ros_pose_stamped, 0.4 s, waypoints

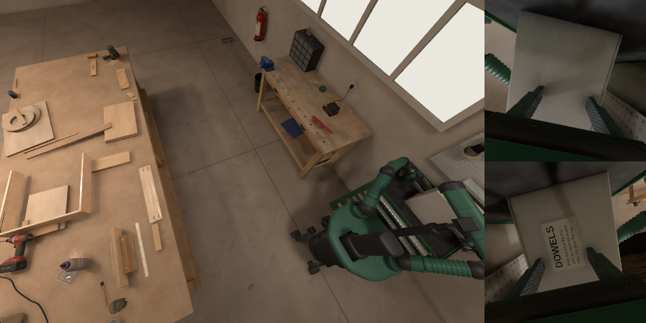R 555 -138 190, 2 100 -5, -100 2 0, 80. L 561 133 190, -3 -100 -5, 100 -3 0, 80. Base. Camera -986 302 1493, 20 41 -89, 92 -38 4
right_pose: {position: {x: 0.5547, y: -0.1384, z: 0.1903}, orientation: {x: -0.507, y: 0.519, z: 0.481, w: 0.492}}
right_gripper: {position: 0.0800}
left_pose: {position: {x: 0.5610, y: 0.1330, z: 0.1901}, orientation: {x: 0.520, y: 0.506, z: -0.493, w: 0.480}}
left_gripper: {position: 0.0800}
base: {forward: 0.0000, left: 0.0000, turn_left: 0.000}

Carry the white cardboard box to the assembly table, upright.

right_pose: {position: {x: 0.5551, y: -0.1251, z: 0.1899}, orientation: {x: -0.508, y: 0.518, z: 0.481, w: 0.492}}
left_pose: {position: {x: 0.5600, y: 0.1201, z: 0.1908}, orientation: {x: 0.521, y: 0.506, z: -0.493, w: 0.480}}
